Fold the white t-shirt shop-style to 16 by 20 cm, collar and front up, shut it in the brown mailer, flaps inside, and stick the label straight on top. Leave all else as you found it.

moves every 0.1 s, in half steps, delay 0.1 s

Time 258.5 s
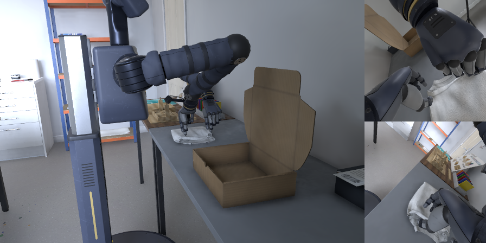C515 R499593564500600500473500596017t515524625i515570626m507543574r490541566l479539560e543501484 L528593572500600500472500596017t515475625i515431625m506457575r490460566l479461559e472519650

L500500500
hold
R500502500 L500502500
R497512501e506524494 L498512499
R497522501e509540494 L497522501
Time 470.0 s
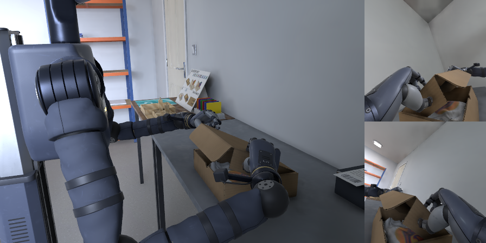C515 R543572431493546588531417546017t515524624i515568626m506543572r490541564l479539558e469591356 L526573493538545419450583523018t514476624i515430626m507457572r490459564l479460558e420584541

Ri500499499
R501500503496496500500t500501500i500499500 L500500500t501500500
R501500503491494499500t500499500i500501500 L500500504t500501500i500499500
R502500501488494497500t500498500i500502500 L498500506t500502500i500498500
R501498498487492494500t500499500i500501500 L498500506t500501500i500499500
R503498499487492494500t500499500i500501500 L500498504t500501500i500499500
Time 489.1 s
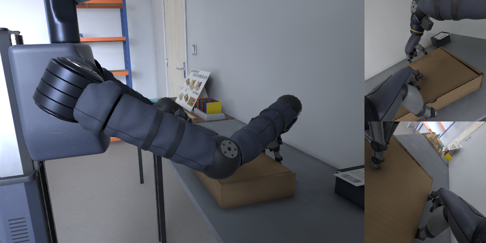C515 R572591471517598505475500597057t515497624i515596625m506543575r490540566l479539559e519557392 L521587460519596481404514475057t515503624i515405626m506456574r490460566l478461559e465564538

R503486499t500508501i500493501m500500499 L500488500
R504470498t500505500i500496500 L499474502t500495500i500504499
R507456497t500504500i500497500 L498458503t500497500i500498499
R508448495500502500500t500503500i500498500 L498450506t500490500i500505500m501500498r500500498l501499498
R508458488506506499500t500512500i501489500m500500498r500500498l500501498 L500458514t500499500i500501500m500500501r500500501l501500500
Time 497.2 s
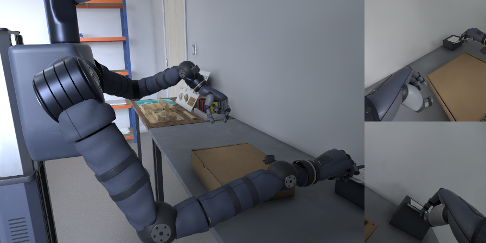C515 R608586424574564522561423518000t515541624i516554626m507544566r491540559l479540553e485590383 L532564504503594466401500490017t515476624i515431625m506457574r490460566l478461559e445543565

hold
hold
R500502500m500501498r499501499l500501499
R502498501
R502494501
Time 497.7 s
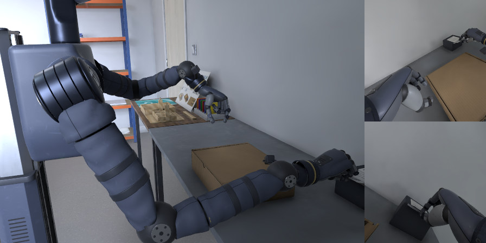C515 R608586424574564522561423518000t515541624i516553626m507544563r490541557l479541551e485590383 L532564504503594466401500490017t515476624i515431625m506457574r490460566l478461559e445543565

R502490501r500502499
R502488501
R502486501
R502484501
R502484501
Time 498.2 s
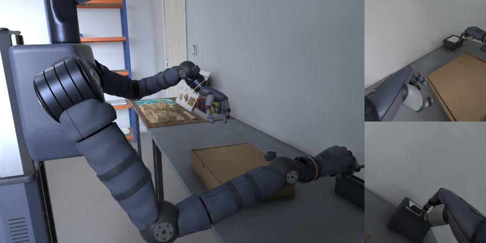C515 R609583424573564522562423518000t515541624i517552626m507545562r490543556l478541551e486589383 L532564504503594466401500490017t515476624i515431625m506457574r490460566l478461559e445543565

R504484500
R504484500
R502486501
R502486501
R502486501
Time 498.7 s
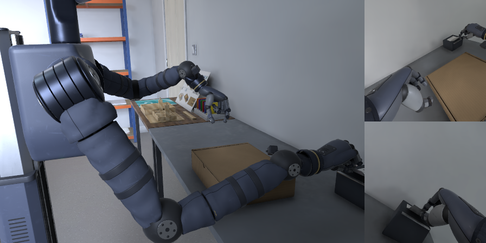C515 R610579424573564522562423519000t515541624i517551625m507545562r490543556l478541551e488588383 L532564504503594466401500490017t515476624i515431625m506457574r490460566l478461559e445543565

R503486499t502512495i502488494
R504486500
R504486500
R503486502
R502486501
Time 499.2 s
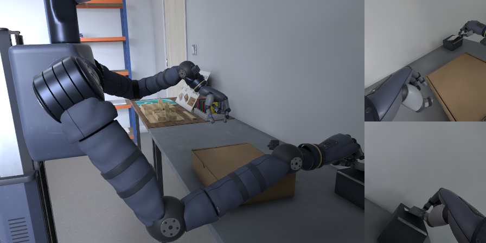C515 R611575425573564522562423519000t515542623i517552625m507545562r490543556l478541551e490587383 L532564504503594466401500490017t515476624i515431625m506457574r490460566l478461559e445543565

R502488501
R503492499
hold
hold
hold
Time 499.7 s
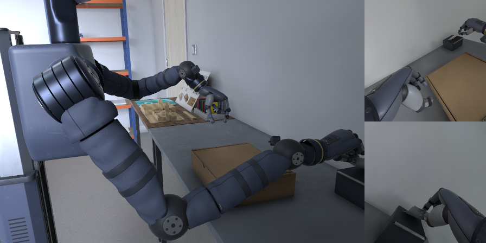C515 R612573425573564522562423519000t515542623i517552625m507545562r490543556l478541551e491587384 L532564504503594466401500490017t515476624i515431625m506457574r490460566l478461559e445543565

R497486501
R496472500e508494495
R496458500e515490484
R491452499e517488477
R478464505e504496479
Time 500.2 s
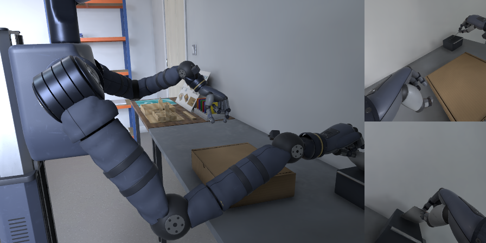C515 R611566425574564522561423518000t515542623i517552625m507545562r490543556l478541551e493585381 L532565504503594466401500490017t515476624i515431625m506457574r490460566l478461559e445543565

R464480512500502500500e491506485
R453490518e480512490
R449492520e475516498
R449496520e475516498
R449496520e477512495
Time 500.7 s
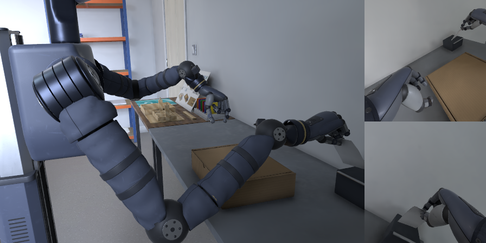C515 R600561429574564521562423518000t515542623i517552625m507545562r490543556l478541551e488588379 L532565504503594466401500490017t515476624i515431625m506457574r490460566l478461559e445543565

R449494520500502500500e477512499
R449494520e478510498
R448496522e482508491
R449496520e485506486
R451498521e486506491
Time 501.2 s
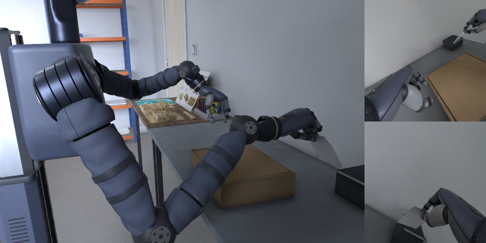C515 R585560435574564521562423517000t515542623i517552625m507545562r490543556l478541551e482591377 L532565504503594466401500490017t515476624i515431625m506457574r490460566l478461559e445543565

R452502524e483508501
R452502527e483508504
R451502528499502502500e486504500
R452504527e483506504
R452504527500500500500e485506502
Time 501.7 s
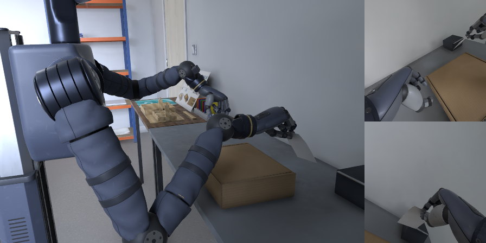C515 R572560442574564520562424517000t515542623i517552625m507545562r490543556l478541551e477593377 L532564504503594466401500490017t515476624i515431625m506457574r490460566l478461559e445543565

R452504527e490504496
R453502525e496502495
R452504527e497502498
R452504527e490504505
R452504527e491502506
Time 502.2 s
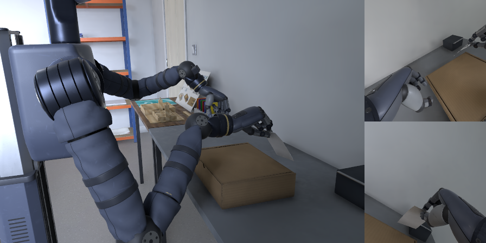C515 R558561449574564520562423517000t515542623i517552625m507545562r490543556l478541551e474594377 L532564504503594466401500490017t515476624i515431625m506457574r490460566l478461559e445543565

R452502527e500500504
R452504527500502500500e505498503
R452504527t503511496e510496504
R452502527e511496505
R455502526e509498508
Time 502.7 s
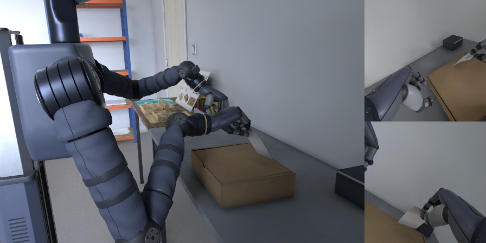C515 R545562456574564519562423516000t515542623i517552625m507545562r490543556l478541551e475594378 L532564504503594466401500490017t515476624i515431625m506457574r490460566l478461559e445543565

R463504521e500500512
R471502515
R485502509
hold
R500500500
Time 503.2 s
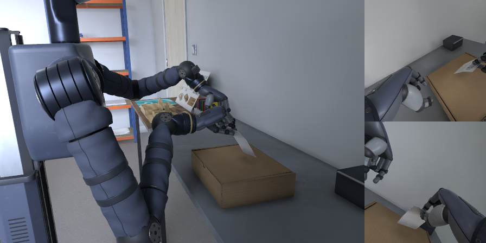C515 R537563461574564519562423516000t515542623i517552625m507545562r490543556l478541551e474594380 L532564504503594466401500490017t515476624i515431625m506457574r490460566l478461559e445543565

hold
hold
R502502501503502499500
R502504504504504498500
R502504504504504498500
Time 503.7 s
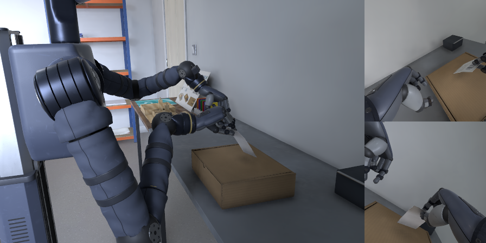C515 R538563461575564519562423515000t515542623i517552625m507545562r490543556l478541551e474595381 L532564504503594466401500490017t515476624i515431625m506457574r490460566l478461559e445543565

R504504505507506497500
R506506506508506495500
R506506506508506495500
R506506506508506495500
R504506505507506497500
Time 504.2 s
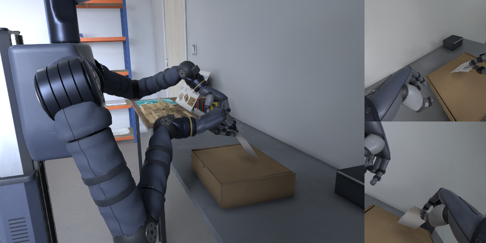C515 R539564463578560519560420506000t515542623i517552625m507545562r490543556l478541551e472596383 L532564504503594466401500490017t515476624i515431625m506457574r490460566l478461559e445543565

R504506505506506499500
R503504502504506498500
R502502501
hold
hold
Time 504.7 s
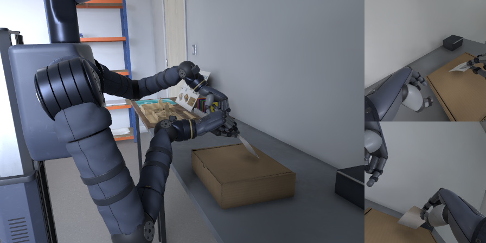C515 R540565464580558518558419501000t515542623i517552625m507545562r490543556l478541551e470596385 L532564504503594466401500490017t515476624i515431625m506457574r490460566l478461559e445543565

R500502500
R500508500
R498512499
R495512497
R492512497499500502500
R489512498501500503500
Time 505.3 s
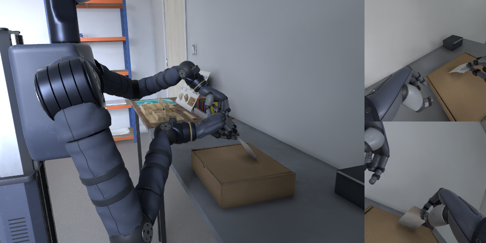C515 R539568463580558518559419501000t515542623i517552625m507545562r490543556l478541551e469596383 L532564504503594466401500490017t515476624i515431625m506457574r490460566l478461559e445543565

R489512498500500504500
R490514496
R492514497500500504500
R492514497
R492514497498500503500e498500492
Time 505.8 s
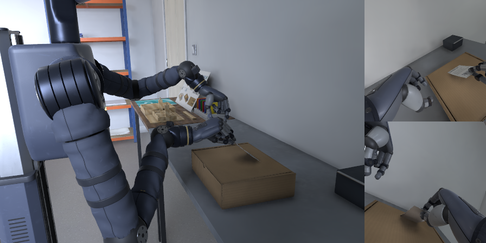C515 R537572463578561517561421501000t515542623i517552625m507545562r490543556l478541551e466597382 L532564504503594466401500490017t515476624i515431625m506457574r490460566l478461559e445543565

R491514499498500503500
R492512497500500504500
R492514497500500504500
R494514498
R494514498498500503500
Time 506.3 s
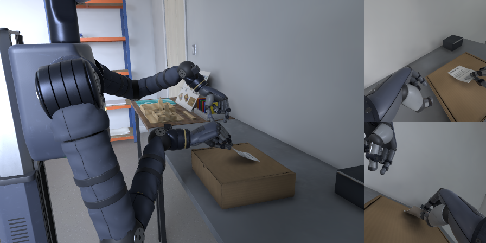C515 R534576462576563517564423502000t515542623i517552625m507545562r490543556l478541551e465597381 L532564504503594466401500490017t515476624i515431625m506457574r490460566l478461559e445543565

R494516498
R496516500500500504500
R497516498500500504500
R497514498500500504500
R497512498
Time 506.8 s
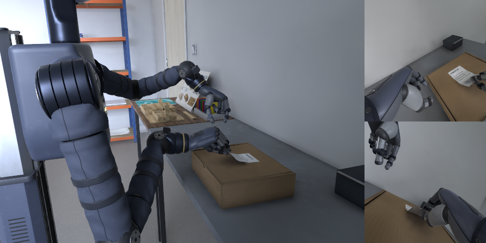C515 R533580462573566516567426503000t515542623i517552625m507545562r490543556l478541551e463598380 L532564504503594466401500490017t515476624i515431625m506457574r490460566l478461559e445543565

R497508498
hold
hold
hold
L503502495500506500500i500499500
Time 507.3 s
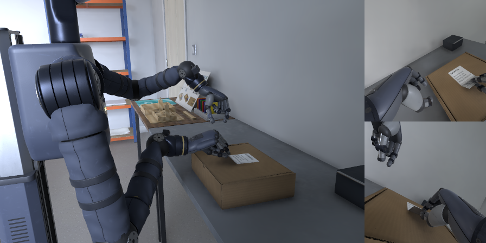C515 R533582462573567516567426503000t515542623i517552625m507545562r490543556l478541551e462598379 L532564504503594466401500490017t515476624i515431625m506457574r490460566l478461559e445543565

L508502491501514498500t500501500
L513504487505520496500
L515506484505524496500t500502500i500499500
L518506483505528496500
L518506483508528495500i500499500
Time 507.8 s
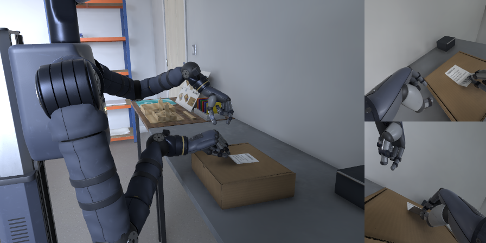C515 R533582462573567516567426503000t515542623i517552625m507545562r490543556l478541551e462598379 L535566501500595469400502507019t515477624i515429625m506457574r490460566l478461559e449544563

L516504482506528494500
Rt504511496i502488495 L516504482506526494500t500501500i500499500
L516506482506526494500
L517508485505528496500i500499500
L517506485505528496500
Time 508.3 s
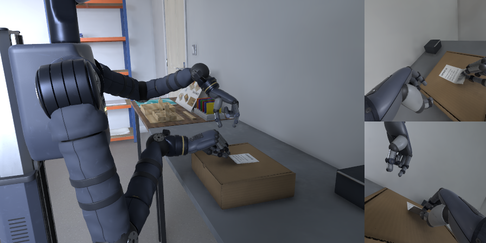C515 R533582462573567516567426503000t515541623i517552625m507545562r490543556l478541551e462598379 L540568496497597475406506534021t515478624i515428625m506457574r490460566l478461559e455545559

L516504482508526495500t500501500i499499500
L516506482508526495500
L516506482505528496500t500502500i500499500
L515506484505528496500i500499500
L515506484506526494500i500499500
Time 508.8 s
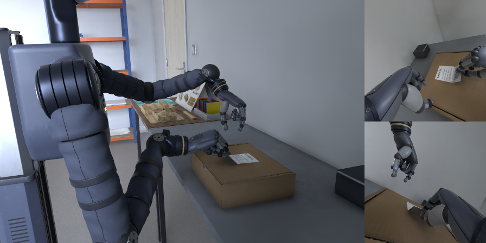C515 R533582462573567516567426503000t516541623i517552625m507545562r490543556l478541551e462598379 L544569492495598482419506558023t515480624i515427625m506457574r490460566l478461559e463545554

L514508478506526494500
L513510473505528496500
L513512468507528497500
L513512465508526495500i500499500
L511512464506526494500
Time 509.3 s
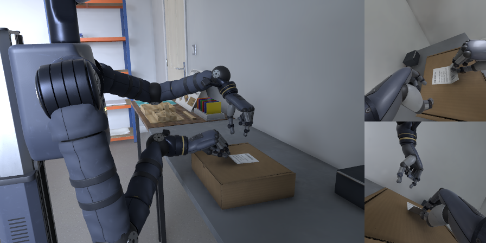C515 R533582462573567516567426503000t516541623i517552625m507545562r490543556l478541551e462598379 L548572485495599489437505577024t515480624i515426625m506457574r490460566l478461559e471545547

L511514464505528496500
L511514464505528496500
L511514464506526494500t500501500
L511512464506526494500
L510512466507526497500
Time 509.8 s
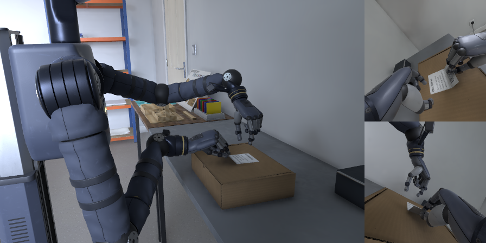C515 R533582462573567516567426503000t516541623i517552625m507545562r490543556l478541551e462598379 L551576475498600496459503591025t515481624i515425625m506457574r490460566l478461559e479545537

L510518466505524496500
L509524468505518496500
L506526475503510499500
L505522484e505502489
L503514492
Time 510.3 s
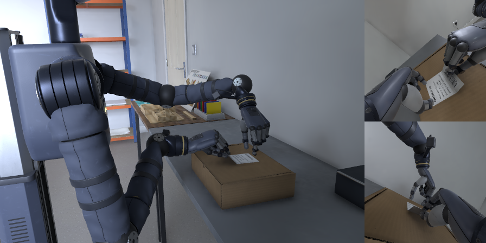C515 R533582461573567516567426503000t516541623i517552625m507545562r490543556l478541551e462598379 L554582467499600500475500597025t515481624i515425625m506457574r490460566l478461559e484546529

hold
hold
hold
L500502500
L500506500
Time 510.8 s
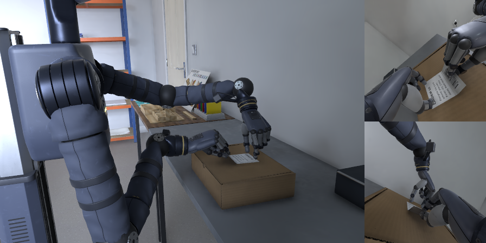C515 R533582462573567516567426503000t516541623i517552625m507545562r490543556l478541551e462598379 L554583466499600500475500597025t515481624i515425625m506457574r490460566l478461559e484546529

L500508500
L498510499
L498510499
L500510500
L500510500
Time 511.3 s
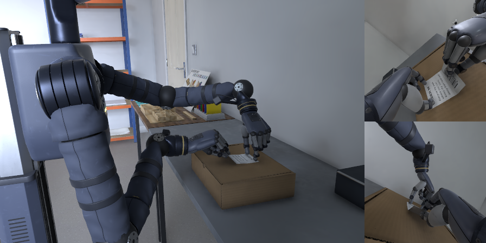C515 R532582462573567516567426503000t516541623i517552625m507545562r490543556l478541551e462598379 L554585466500600499475501597025t515481624i515426625m506457574r490460566l478461559e484547529

hold
L499510502t501500501
Li500498501
hold
L499512502500500500500
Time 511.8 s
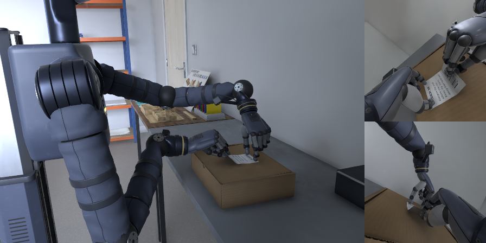C515 R532582461573567516567426503000t516541623i517552625m507545562r490543556l478541551e462598379 L554585466500600500475500597025t515481625i515426626m506457574r490460566l478461559e484547529

hold
L500510500i500498500
hold
hold
hold
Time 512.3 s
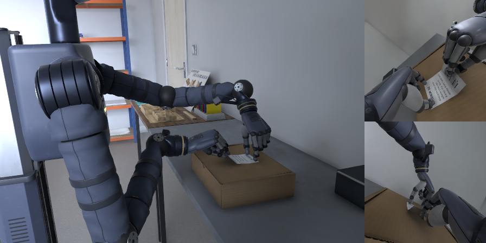C515 R532582461573567516567426503000t516541623i517552625m507545562r490543556l478541551e462598379 L554585466500600500475500597025t515481625i515425626m506457574r490460566l478461559e484547529

R502500501t501506498i501494498
R503498502t501500500i500499500 Lt501501500i499498500
R504496500t500498500i500501500
R504496500t501500500 L499510502
Rt501499500i500501500
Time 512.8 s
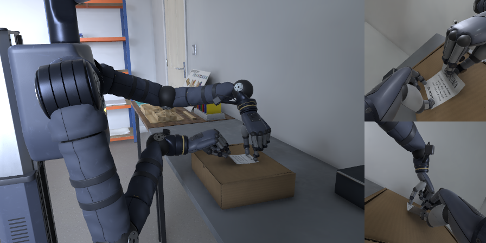C515 R533581462573567516567426503000t515540624i517553625m507545562r490543556l478541551e462598380 L554585466500600500475500597026t515481625i515425625m506457574r490460566l478461559e484547529

R503498499t501500500
R503496499t500492500i499509500m500500502r500499502l500499501 L499512502t501501500
R503496499t500489500m500499507r500497503l501497503
Rt500489500m500499505r500498506l500498505 Li500498500
Rt500492500i499503500m500498505r500499504
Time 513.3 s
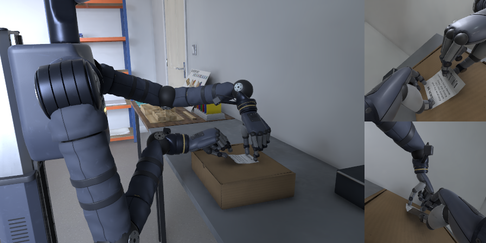C515 R533580461573567516567426503006t515531624i516561625m507544567r490541559l479539553e463598380 L554585466500600499475501597026t515481624i515425625m506457574r490460566l478461559e484547529

Rm500498504l500500502
Rt500497501r500500502l501500502 Li500498500
Rt500499501i500501500m500500502 L500510500
Rt501501501r500500502
Rt501502500m500501501r500500502l500500502
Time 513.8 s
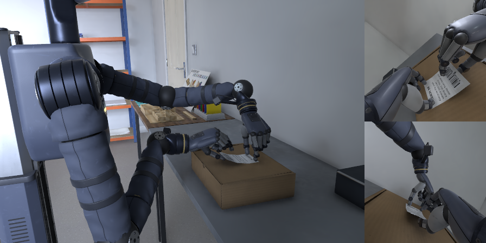C515 R533580462573567516567426503012t514525624i515563625m507542572r490540563l479539557e463598380 L554585466500600500475500597026t515481624i515425625m506457574r490460566l478461559e484547529

R502502501t501503500m500501501r500500502 Li500499500
Rt501503500m499501501r500500502
R502500501t501503500m499501501 Lt502501500
Rm500501501 L499510502
Rt501502500 Lt501499500
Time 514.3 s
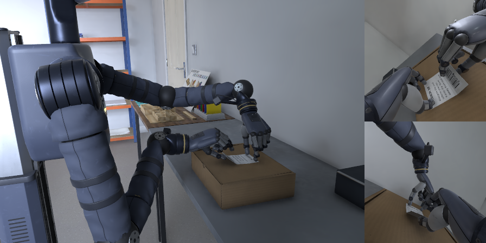C515 R533580462573567516567426503009t515529625i515563625m506543573r490540566l479539559e463598380 L554585466500600500475500597026t515482624i515425625m506457574r490460566l478461559e484547529

R498500499 Lt501493500i501506500m500500499r500500498
R492500495 Lt501487498i501512498m500500497r500500497l501500497
R483500489 L499512502t501484497i501516497r500500497
R476500485e490500482 Lt501489498i501508498m500500497r500500497
R477498481499494502500t499500500i500499500 L501508498t498510502i499489502m500500502r500500502l500500502
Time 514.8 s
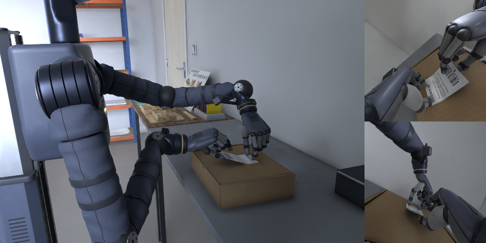C515 R531580460573567516567426503008t516531625i515563625m507544574r490540566l479539559e461598378 L554585466500600500475500597007t517470622i516438623m506457571r490460563l479461557e483547529

R484494476495486504500 Lt497517503i499483503m500500502r500500502
R492492471494480506500t499503499 L501510503t496520503i498483503m500500502r500500502
R498494470494476506500t499500500 L501510503t497514501m500500502r500500501l500500501
R502494471494476506500t500502500i500499500 Lt497511501i499492501l500500501
R504494472494476506500t500506498i500494498m500500499r500500498l500500499
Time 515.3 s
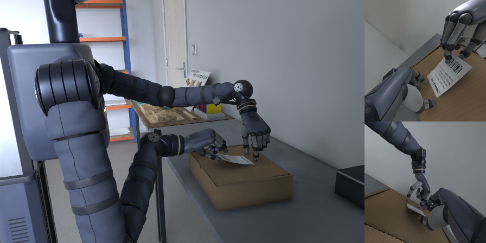C515 R527579453567570525568429517006t515532624i516563625m507544574r490540566l479539559e464594362 L554585466500600499475501597030t515485625i515424626m506457574r490460565l479461559e483547529

R503494473492474505500t501511497i502490497m500500497r500500497l501500497 Lt498504500
R503492473492474505500t501512496i502490496m500500497r500500497 Lt499500499i500501499
R503492473494476506500t500505499i500496499m500500497r500500497l501501497 L501510503t501488498i501512498m500500498r500500499l500500499
R503496473494476506500t500504499i500496499m500500497r500500497e537446427 L501510503t501479497i502521496m500500497r500500497l501500497
R503498473494474506500m500500497r500500497l500500498 Lt502473495i503525494m500500497
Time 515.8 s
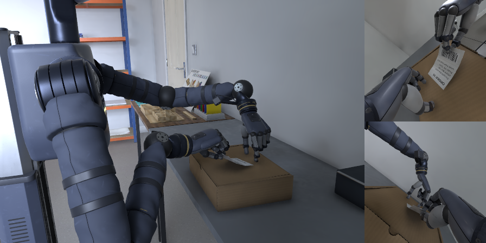C515 R527577446556575534565434538000t516542622i517554623m507544570r490540562l479539556e474583342 L554585466500600499475501597026t515483624i515427625m506457573r490460565l478461559e483547529

R502502475494474506500t501506498i501494498m500500497r500500497l500500498 Lt502480496i502513497m500500497r500500497l501499497
R503502476492476505500t501507498i501494498m500500497l500500498 Lt499512502i498484503m500500502r500500502l500500502
R503502476492476505500m500500497r500501497l500501498 L500504500t499522504m500500502r500500502l500500502
R502502478494474506500i501493498m500500497 L499508502t499525504i498483503m500500502
R504504479493474507500l500501499 Lt499519502i499490502m500499502r500500502l500500502
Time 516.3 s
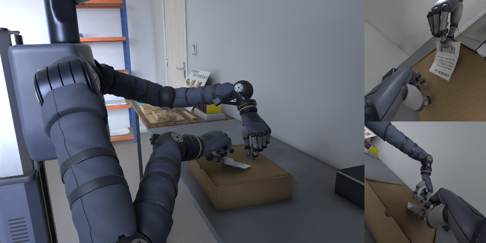C515 R527577439544580541556440557000t516542622i517554623m507544565r491541558l479540552e480564325 L554585466500600499475501597018t516476623i515429624m506457573r490460564l479461558e484547529

R504504479493474507500t500507497i501492497m500501498r499501499l500501499 Lt499516501i499493501
R504504479494474506500 L501512506m500500501l500500501
R504506479492476505500t501508497r499501499l500501499
R504504479492476505500r500502499 Lt499506500
R504506479493474507500 Lt499503500
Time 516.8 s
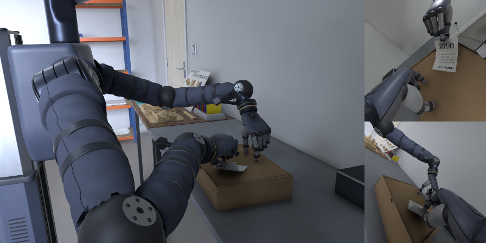C515 R527579433529585544543447573000t516542622i517553623m507545563r490542556l478542551e484544316 L554585466500600499475501597034t515488625i515423626m506457574r490460566l479461560e484547529

R505510482493474507500 Lt499502500i499498500
R504512486494478506500 Lt499500500
R505514492497482505500 Lt499499500
R505512496498488503500 Lt499498500i500499500
Lt499496500
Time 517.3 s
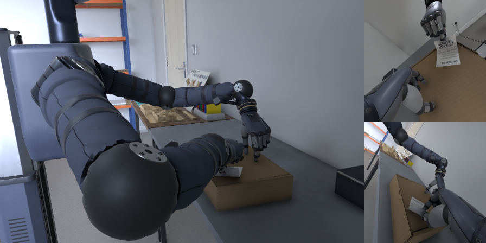C515 R527581429516588545530453583000t516542622i517553623m507545563r490543556l478542551e489531315 L554585466500600499475501597033t515488625i514423625m506457574r490460566l479461560e484547529

R502504501 Lt499495500i500501500
L501510503t499494500
Lt499493500i500502500
R501496503 L501508503t499493500i500503500
R501488506 L502502504t499492499i500504500
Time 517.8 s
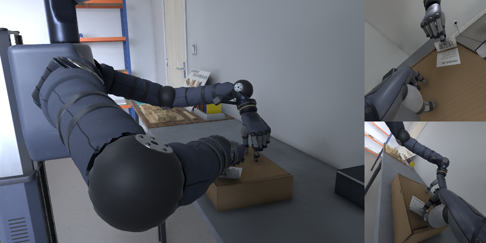C515 R528582429515588544529453583000t516542622i517553623m507545563r490543556l478542551e489531315 L554585466500600500475500597032t515487625i514422625m506457574r490460566l479461560e484547529

R504478509 L503494507t499491499
R507468512 L503484507i501503500
R508462514 L502476508t501500500i501501500
R505462515 L502474508t501503500i500499500
R505468515501504498500 L502478511
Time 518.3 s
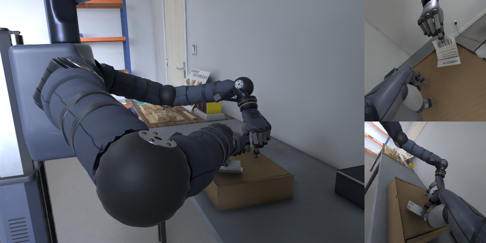C515 R529574432515588544529453584000t516542622i517553623m507545563r490543556l478542551e492530316 L554581468500600500475500597022t515479624i515426625m506457574r490460566l479461560e484545530

R505476515504512498500 L501482517
R504484517505516496500 L499488523
R504486517507520493500 L498490525
R504486517507522493500 L498492525
R504486517509522494500 L498492525
